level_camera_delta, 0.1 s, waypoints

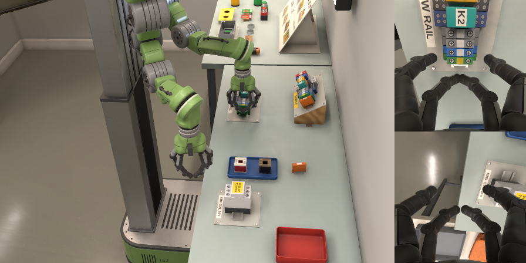R -81 996 1084, 0 100 0, 100 0 4, 69, tips 18 -43 147, 18 42 146, -18 8 147, -18 -8 147. L 107 1090 1535, 1 100 0, 99 -1 -14, 71, tips 19 43 146, 18 -43 146, -18 -5 146, -18 4 145. Base. Camera 1142, -4 62 79, 100 7 0

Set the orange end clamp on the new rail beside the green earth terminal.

R510500503500499500501t500500500i500501500m500501501r500499501 L501491503499499500499t500500500i500500500m500540469r500461470 B500500500
